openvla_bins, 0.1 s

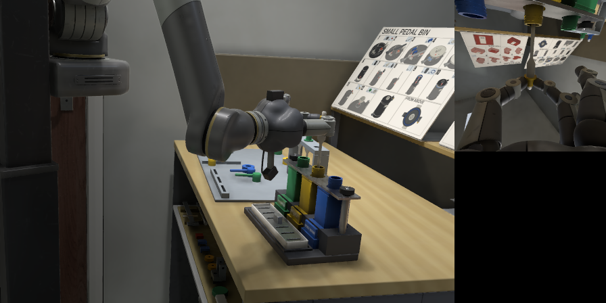R 187 -63 984, 76 -11 64, -65 -22 73, 9, tips 0 -17 175, 30 95 176, 0 15 177, -30 102 174. Base. Camera 1234, 6 -97 -24

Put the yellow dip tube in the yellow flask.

127 140 131 128 128 128 0 128 128 128 128 128 128 128 128 128 128 128 128 128 128 128
